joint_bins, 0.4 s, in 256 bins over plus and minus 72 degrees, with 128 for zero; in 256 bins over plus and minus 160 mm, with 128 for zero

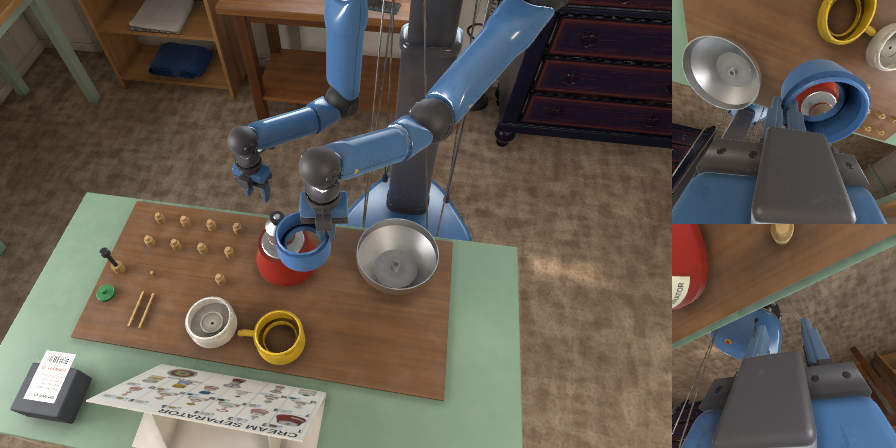R joints 43 -4 109 0 -106 -29, 320 -440 70, 0 0 -100, -25 -97 0, 47. L joints -39 55 59 0 -114 48, 563 -178 299, 0 1 -100, 15 -99 -1, 10. Torso joints 704. Base. Camera 1108 -27 1197, -53 -13 -84, -17 98 -4

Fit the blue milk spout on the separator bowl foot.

128 128 128 128 128 128 126 114 132 121 128 131 132 0 128 128 128 128
